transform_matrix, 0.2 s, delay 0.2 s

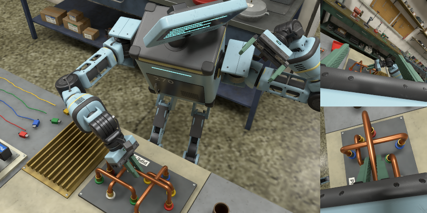R 595 22 115, 12 59 -80, 98 -20 0, 14. L 323 317 463, 94 -34 -7, -29 -86 42, 110. Base. Camera 1163 300 1064, -67 -23 -71, -34 94 1
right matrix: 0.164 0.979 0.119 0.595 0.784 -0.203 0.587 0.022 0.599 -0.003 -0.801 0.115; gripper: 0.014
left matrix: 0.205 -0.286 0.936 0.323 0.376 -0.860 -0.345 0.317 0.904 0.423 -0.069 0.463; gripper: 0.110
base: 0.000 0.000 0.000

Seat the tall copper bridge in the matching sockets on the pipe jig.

right matrix: 0.167 0.979 0.116 0.595 0.788 -0.203 0.581 0.022 0.593 -0.005 -0.805 0.089; gripper: 0.000
left matrix: 0.206 -0.286 0.936 0.324 0.376 -0.860 -0.345 0.317 0.904 0.423 -0.070 0.462
